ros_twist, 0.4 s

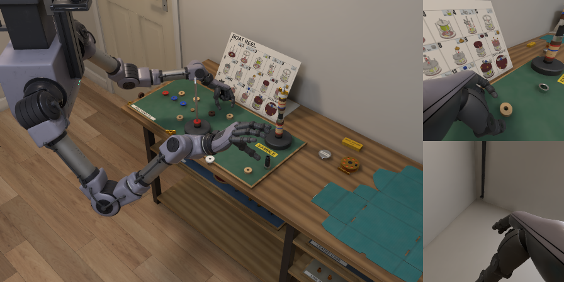R 684 -318 495, 92 -36 -18, 16 -9 98, 96, tips 15 -12 123, 26 105 124, 5 106 125, -16 106 122, -40 102 103. L 611 441 63, 16 -47 -87, -91 -41 6, 29, tips 15 -16 125, 23 -77 126, 5 -44 74, -11 -40 66, -27 -38 60. Base. Camera 544 -1308 1369, 0 75 -66, 100 -1 -1

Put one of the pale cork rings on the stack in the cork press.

right_twist: {linear: {x: 0.000, y: 0.000, z: 0.000}, angular: {x: 0.00, y: 0.00, z: 0.00}}
right_gripper: {position: 0.096}
right_thumb: {thumb_x: 0.000, thumb_y: 0.000, thumb_z: 0.000}
right_index: {index_x: 0.000, index_y: 0.000, index_z: 0.000}
right_middle: {middle_x: 0.000, middle_y: 0.000, middle_z: 0.000}
right_ring: {ring_x: 0.000, ring_y: 0.000, ring_z: 0.000}
right_little: {little_x: 0.000, little_y: 0.000, little_z: 0.000}
left_twist: {linear: {x: 0.013, y: -0.013, z: -0.006}, angular: {x: 0.00, y: 0.00, z: 0.00}}
left_gripper: {position: 0.029}
left_thumb: {thumb_x: 0.000, thumb_y: 0.000, thumb_z: 0.000}
left_index: {index_x: 0.000, index_y: 0.000, index_z: 0.000}
left_middle: {middle_x: 0.000, middle_y: 0.000, middle_z: 0.000}
left_ring: {ring_x: 0.000, ring_y: 0.000, ring_z: 0.000}
left_little: {little_x: 0.000, little_y: 0.000, little_z: 0.000}
cmd_vel: {linear: {x: 0.000, y: 0.000}, angular: {z: 0.000}}
